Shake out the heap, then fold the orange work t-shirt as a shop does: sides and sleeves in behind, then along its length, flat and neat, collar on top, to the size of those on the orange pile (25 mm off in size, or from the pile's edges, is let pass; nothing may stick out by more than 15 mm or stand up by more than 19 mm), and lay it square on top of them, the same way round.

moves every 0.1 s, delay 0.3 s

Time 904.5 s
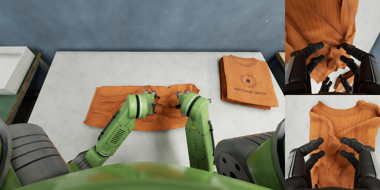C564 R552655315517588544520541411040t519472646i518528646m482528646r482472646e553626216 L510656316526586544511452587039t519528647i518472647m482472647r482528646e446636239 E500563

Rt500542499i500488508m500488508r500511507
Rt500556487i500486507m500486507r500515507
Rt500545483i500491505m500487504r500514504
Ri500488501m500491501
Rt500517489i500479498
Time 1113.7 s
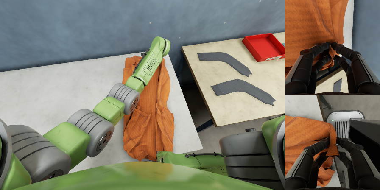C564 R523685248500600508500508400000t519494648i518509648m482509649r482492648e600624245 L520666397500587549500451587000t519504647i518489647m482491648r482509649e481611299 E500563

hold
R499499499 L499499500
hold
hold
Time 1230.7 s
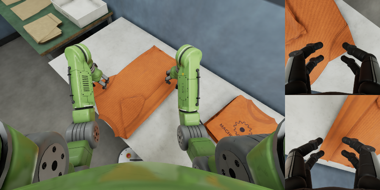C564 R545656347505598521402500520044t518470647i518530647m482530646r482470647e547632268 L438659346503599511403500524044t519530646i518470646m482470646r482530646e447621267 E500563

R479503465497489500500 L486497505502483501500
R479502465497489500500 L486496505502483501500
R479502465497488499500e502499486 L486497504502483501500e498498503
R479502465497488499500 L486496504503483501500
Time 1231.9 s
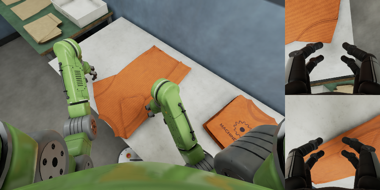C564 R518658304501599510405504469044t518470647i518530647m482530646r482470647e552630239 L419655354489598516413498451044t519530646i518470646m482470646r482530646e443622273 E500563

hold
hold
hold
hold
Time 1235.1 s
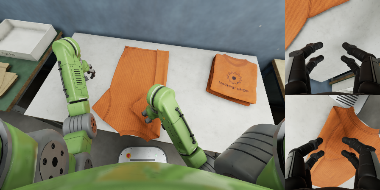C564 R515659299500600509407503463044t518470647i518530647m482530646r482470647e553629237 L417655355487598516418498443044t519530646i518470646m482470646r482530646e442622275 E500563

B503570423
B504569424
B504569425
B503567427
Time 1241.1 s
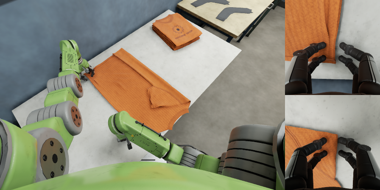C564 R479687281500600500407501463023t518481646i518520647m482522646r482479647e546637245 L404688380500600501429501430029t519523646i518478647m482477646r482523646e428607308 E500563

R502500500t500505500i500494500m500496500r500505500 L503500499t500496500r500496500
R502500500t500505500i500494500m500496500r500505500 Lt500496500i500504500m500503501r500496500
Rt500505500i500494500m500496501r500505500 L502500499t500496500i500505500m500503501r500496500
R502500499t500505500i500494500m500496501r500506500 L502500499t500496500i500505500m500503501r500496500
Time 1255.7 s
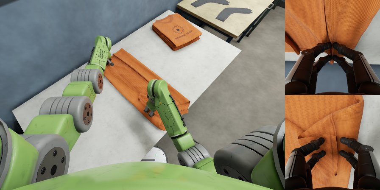C564 R516686317500600500430500429035t519474647i518526647m482525646r482474646e547633247 L430685407474592530428503430000t519507647i518491647m482492648r482507648e448605314 E500563

Rt500505500i500495500m500496500r500505500
Rt500505500i500495500
Rt500505500i500495500m500496500r500505500
Rt500505500i500495500m500496500r500505500
Rt500505500i500495500m500496500r500505500
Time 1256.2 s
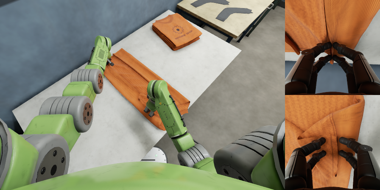C564 R516686317500600500430500429028t519478647i518522647m482523646r482477646e547633247 L430685407474592530428503430000t519507647i518491647m482492648r482507648e448605314 E500563

Rt500505500i500495500m500496500r500505500
Rt500505500i500495500m500496500r500505500
Rt500505500i500495500m500496500r500505500
Rt500505500i500495500m500496500r500505500
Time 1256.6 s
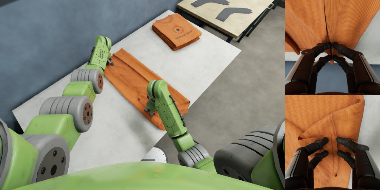C564 R516686317500600500430500429016t519484647i518517647m482518646r482482647e547633247 L430685407474592530428503430000t519507647i518491647m482492648r482507648e448605314 E500563

Rt500505500i500495500m500496500r500505500
Rt500505500i500495500m500496500r500505500
Rt500505500i500495500m500496500r500505500
Rt500505500i500494500m500496500r500506500
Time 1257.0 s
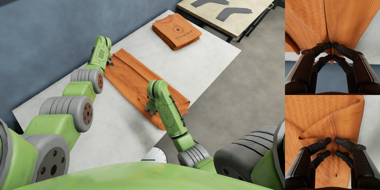C564 R516686317500600500430500429004t519491647i518511647m482514646r482487647e547633247 L430685407474592530428503430000t519507647i518491647m482492648r482507648e448605314 E500563

Rt500506499i500493499m500495500r500506499
Ri500492498m500495500r500506499
Rt500503499i500495498m500495500r500506500
Rm500493500
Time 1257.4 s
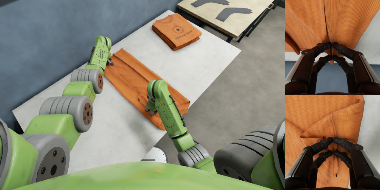C564 R516686317500600500430500429000t519494648i518509648m482510647r482493647e547633247 L430685407474592530428503430000t519507647i518491647m482492648r482507648e448605314 E500563

Rm500492499
Ri500494498m500493498r500505498
Rt500510495i500485493m500487493r500514493
Rt500516492i500477488m500479488r500523487
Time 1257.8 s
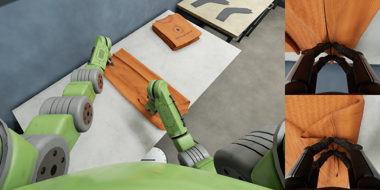C564 R516686317500600500430500429000t519495648i518509649m482509649r482495649e547633247 L430685407474592530428503430000t519507647i518491647m482492648r482507648e448605314 E500563

Rt500520490i500471484m500474485r500527484
Rt500519490
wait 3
R500501499
hold
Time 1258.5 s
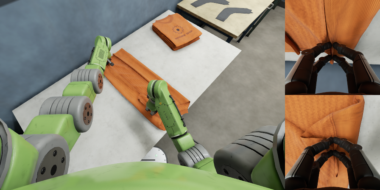C564 R516686317500600500430500429000t519497647i518507648m482506647r482496648e547633247 L430685407474592530428503430000t519507647i518491647m482492648r482507648e448605314 E500563

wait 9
R501500500
R502495501
R503489503
R504485504
R504484504
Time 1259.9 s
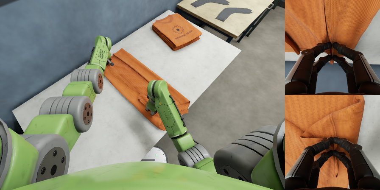C564 R516686317500600500430500429000t519497647i518507648m482506647r482496648e547633247 L430685407474592530428503430000t519507647i518491647m482492648r482507648e448605314 E500563

R503485503
R503486503
R502491502
hold
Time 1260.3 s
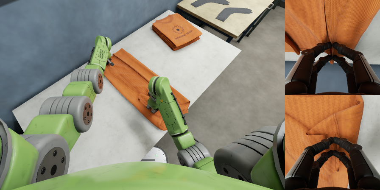C564 R517681319500600500430500429000t519497647i518507648m482506647r482496648e547632248 L430685407474592530428503430000t519507647i518491647m482492648r482507648e448605314 E500563

Rt500498500i500498499m500499500r500499499
hold
Rt500498499i500499499m500500499r500499499
Rt500501498i500496498m500498498r500503498
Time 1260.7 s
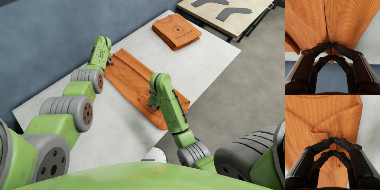C564 R518677320500600500430500429000t519497647i518507648m482506647r482496648e546630249 L430685407474592530428503430000t519507647i518491647m482492648r482507648e448605314 E500563

Rt500503498i500494497m500495497r500506497
Rt500506497i500491495m500491496r500509495
R500501498t500498499i500499498m500500498r500500498
R500502498499500501500t500485500i500513500m500513500r500486500
R500503498t500478500i500521500m500521500r500478500
R500503498499500501500i500520501m500519501
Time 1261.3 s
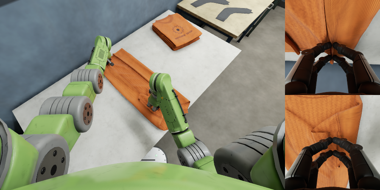C564 R518677320500600500430500429000t519494646i518506647m482506647r482494647e546630249 L430685407474592530428503430000t519507647i518491647m482492648r482507648e448605314 E500563

R499503498499500501500i500512500
R499503498t500498500i500504500r500496500
R499504497499500501500m500501500
R500503497
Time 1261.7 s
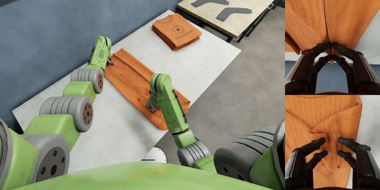C564 R518679319499600499430498429033t519474646i518523647m482523646r482476646e546631249 L430685407474592530428503430000t519507647i518491647m482492648r482507648e448605314 E500563

R500503498499500501500t500501500
R500503498499500502500
R499503498
R499503498
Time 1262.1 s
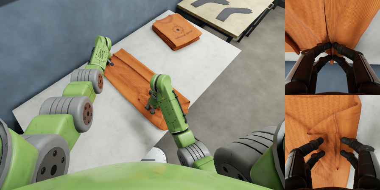C564 R517680318498600497430497429039t519472646i518528647m482528647r482472646e546631249 L430685407474592530428503430000t519507647i518491647m482492648r482507648e448605314 E500563

R499505498
R500507498
R499508499
R499507499
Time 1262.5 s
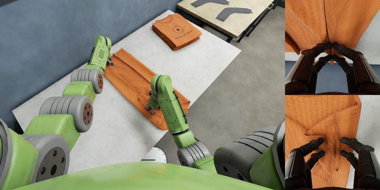C564 R517682318496600496430495429039t519473646i518528647m482528647r482472646e546632249 L430685407474592530428503430000t519507647i518491647m482492648r482507648e448605314 E500563

R500506499
R500505498
R500505498r500501500
R500504499
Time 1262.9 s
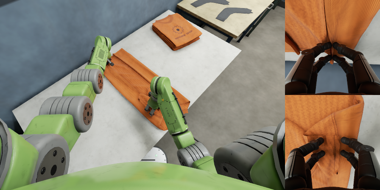C564 R517685318496600496430495429039t519473646i518528647m482528647r482472646e547633249 L430685407474592530428503430000t519507647i518491647m482492648r482507648e448605314 E500563

hold
hold
hold
R499501499t500500501
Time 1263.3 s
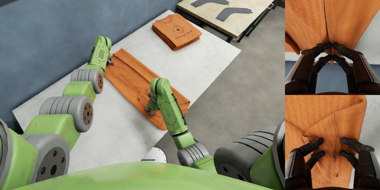C564 R517687318496600496430495429039t519473646i518528647m482528647r482473646e547634248 L430685407474592530428503430000t519507647i518491647m482492648r482507648e448605314 E500563

R498502500t500502501i500497500m500497500r500502501
Rt500505500i500494500m500495500r500504500
Rt500506500m500495500r500504500
Rt500506500i500494500m500495500r500505500
Rt500505500i500494500m500495500
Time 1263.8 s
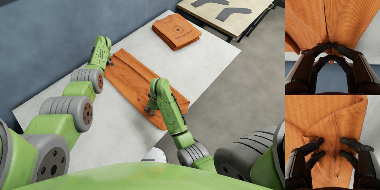C564 R516687318496600497430495429036t519474647i518526647m482526647r482474646e547634249 L430685407474592530428503430000t519507647i518491647m482492648r482507648e448605314 E500563

Rt500506500i500494500m500495500r500504501
Rt500506500i500494500m500495500r500504501
Rt500506500i500494500m500495500r500504501
Rt500506500i500494500m500495500r500505500
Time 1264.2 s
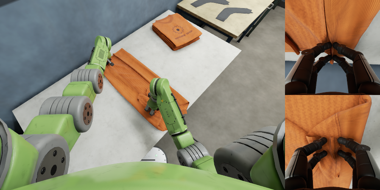C564 R516687318496600497430495429022t519481647i518519647m482520647r482478646e547634249 L430685407474592530428503430000t519507647i518491647m482492648r482507648e448605314 E500563

Rt500506500i500494500m500495500r500505500
Rt500506500i500494500m500495500r500505500
Rt500506500i500494500m500495500r500505500
Rt500507499i500493499m500494500r500505500
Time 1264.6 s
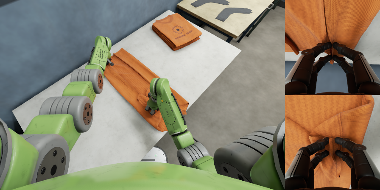C564 R516687318496600497430495429008t519488647i518512647m482514647r482483647e547634249 L430685407474592530428503430000t519507647i518491647m482492648r482507648e448605314 E500563

Rt500508499i500491499m500494500r500505500
Rt500503499i500495498m500494500r500505500
Rm500493499r500506499
Rm500492499r500507499
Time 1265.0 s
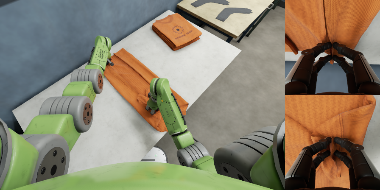C564 R516687318496600497430495429002t519492648i518511649m482509647r482488647e547634249 L430685407474592530428503430000t519507647i518491647m482492648r482507648e448605314 E500563

Rt500511496i500485494m500489495r500510496
Rt500517492i500477489m500481489r500519491
Rt500521489i500470484m500475484r500525486
Rm500475485
hold
Rr500524488
R500501499
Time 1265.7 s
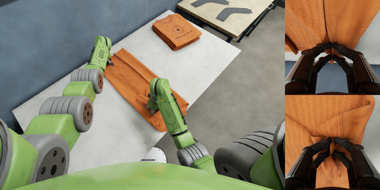C564 R516687318496600497430495429001t519493648i518510648m482506647r482489647e547634249 L430685407474592530428503430000t519507647i518491647m482492648r482507648e448605314 E500563

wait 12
R500500499
R501495500
R502490502501500499500
R503486503502500498500
R503485503502500498500
R503485503502500498500
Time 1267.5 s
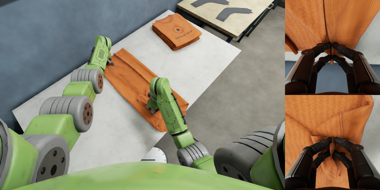C564 R516686318496600496430495429001t519493648i518510648m482506647r482489647e546633249 L430685407474592530428503430000t519507647i518491647m482492648r482507648e448605314 E500563

R503486502502500498500
R502491501
hold
R500499500
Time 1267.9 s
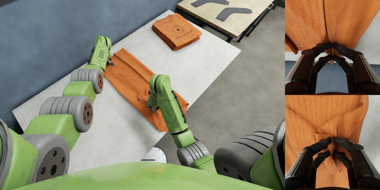C564 R517680320499600500430499429001t519493648i518510648m482506647r482489647e546632250 L430685407474592530428503430000t519507647i518491647m482492648r482507648e448605314 E500563

hold
hold
hold
hold
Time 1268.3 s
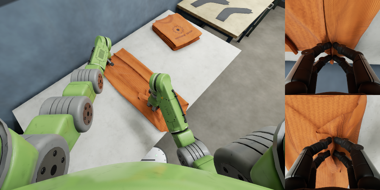C564 R518678320500600500430500429001t519493648i518510648m482506647r482489647e546631250 L430685407474592530428503430000t519507647i518491647m482492648r482507648e448605314 E500563

R500503497
R498507496
R498509495
R498508495m500476486
Rt500512493i500479489m500484491r500516492
R499501498t500498497i500496496m500501497r500502498
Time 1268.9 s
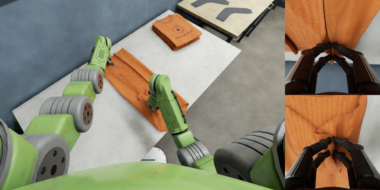C564 R517680320500600500430500429001t519493648i518510648m482506647r482489647e546632249 L430685407474592530428503430000t519507647i518491647m482492648r482507648e448605314 E500563

Rt500488499i500509498m500512499r500492500
R500500499t499488499i500512499m500514500r500490500
Rt499489500i500512500m500512501r500490501
Rt500496500i500505500m500505500r500496500
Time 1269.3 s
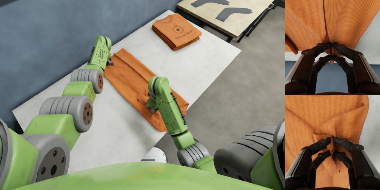C564 R517682319500600500430500429003t519490646i518509647m482508646r482489646e546632248 L430685407474592530428503430000t519507647i518491647m482492648r482507648e448605314 E500563

Rm500501500r500499500
Rt500501500
hold
Ri500499500
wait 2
R500500499
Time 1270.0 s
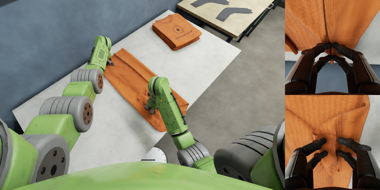C564 R517682319500600500430500429024t518480646i518520646m482520646r482480646e547632248 L430685407474592530428503430000t519507647i518491647m482492648r482507648e448605314 E500563

hold
hold
hold
R501500499
hold
R500500499
hold
R500500499
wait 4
R499501498i500501500
R498503496t500499500i500502500m500501500r500499500
R498505496
R499505496
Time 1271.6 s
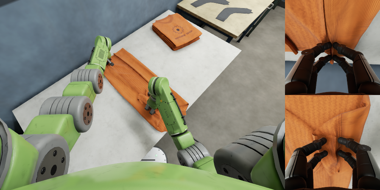C564 R517683318500600500430500429024t518480646i518520646m482520646r482480646e547633248 L430685407474592530428503430000t519507647i518491647m482492648r482507648e448605314 E500563

R499504497
R500504498
R500504499
R500504499
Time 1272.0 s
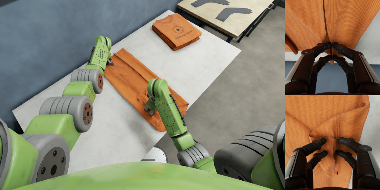C564 R516685317500600500430500428027t518479646i518522646m482521647r482479646e547633247 L430685407474592530428503430000t519507647i518491647m482492648r482507648e448605314 E500563

R500504499
R501504499t500498500i500502500m500502500r500498500
R501503499r500497500
R501501500t500497500i500503500m500503500r500495500
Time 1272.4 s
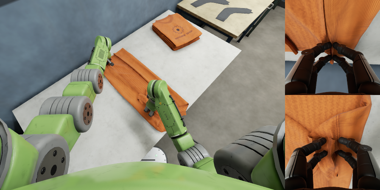C564 R516687317500600500430500428027t518479646i518522646m482521647r482479646e547634247 L430685407474592530428503430000t519507647i518491647m482492648r482507648e448605314 E500563

Rt500497500m500503500r500494501
R502500500t500496500i500503500m500503500r500493501
Rt500495500i500503500m500503500r500493501
R501500500t500495500i500503500m500503500r500493501
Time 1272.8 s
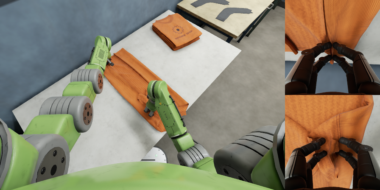C564 R516687317500600500430500428032t518476646i518524646m482523647r482477646e547634247 L430685407474592530428503430000t519507647i518491647m482492648r482507648e448605314 E500563

R501500500t500495500i500503500m500504500r500492501
Rt500494501i500504500m500504500r500491501
R501501500m500504500r500492501
R501501500t501494500i500504500m500504500r500491500
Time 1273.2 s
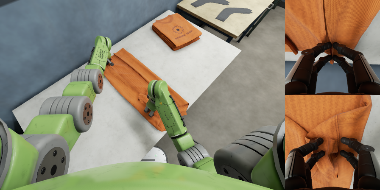C564 R516687317500600500430500428040t518471646i518527646m482527647r482472646e547634247 L430685407474592530428503430000t519507647i518491647m482492648r482507648e448605314 E500563

R502500501
Rt500495500i500504500m500504500r500492500
hold
R501500500t500499500i500504500m500504500r500493500
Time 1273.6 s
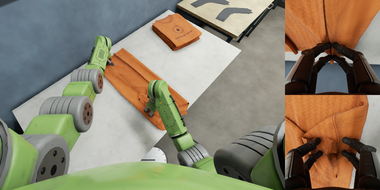C564 R516687318500600500430500429051t519465647i518531646m482531647r482465646e547634247 L430685407474592530428503430000t519507647i518491647m482492648r482507648e448605314 E500563

Rt500501500
R501500500r500496501
Rr500498501
R501499500m500501500r500499501
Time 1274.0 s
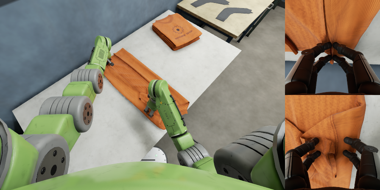C564 R517687318500600500430500429057t519462647i518535646m482535647r482460646e547634247 L430685407474592530428503430000t519507647i518491647m482492648r482507648e448605314 E500563

R501493499r500500501
R501487499
R501483499r500502500
R501481499r500503499
R501481499r500503499e499491503
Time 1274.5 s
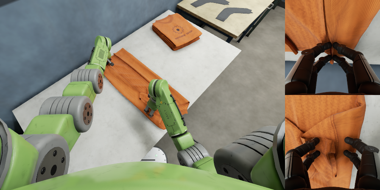C564 R517686318500600500430500428058t519462647i518536646m482536646r482459647e547634248 L430685407474592530428503430000t519507647i518491647m482492648r482507648e448605314 E500563

R501482499r500502500e499490503 Le500499502
R501482499
R501484499r500501500
R500489500
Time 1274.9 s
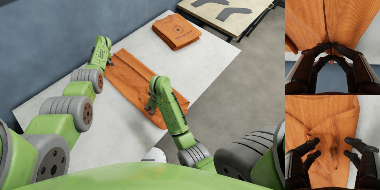C564 R517679318500600500430500429058t519462647i518536646m482536646r482462647e547632248 L430685407474592530428502430000t519507647i518491647m482492648r482507648e448604314 E500563

R500496499
hold
hold
hold
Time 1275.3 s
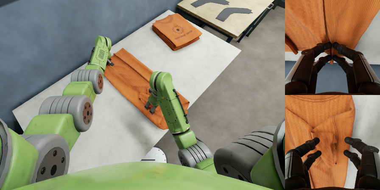C564 R518673318500600500430500429058t519462647i518536646m482536646r482463647e546628249 L430685407474592530428503430000t519507647i518491647m482492648r482507648e448605314 E500563

R504502491t500505500i500495500m500495500r500505500
R507504483
R508505479500501500500t500505500m500495500r500505500
R507505480i500497500
R507505480t500508498i500490498m500490498r500511498
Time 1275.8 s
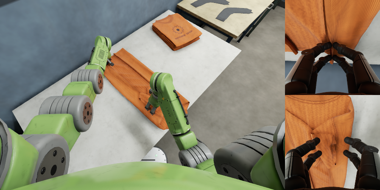C564 R519673316500600500430500429053t519465647i518534646m482534647r482465647e547628247 L430685407474592530428503430000t519507647i518491647m482492648r482507648e448605314 E500563

R508505480t500502500i500498500m500497500r500503500
R508505480500501499500m500501500r500499500
R507506480
R505508486
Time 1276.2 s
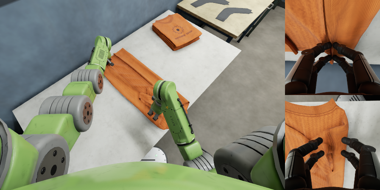C564 R521675308500600500429500429039t519472646i518527645m482527646r482473646e550629239 L430685407474592530428503430000t519507647i518491647m482492648r482507648e448605314 E500563

R503510493
R502512497
R502512497
R503511497
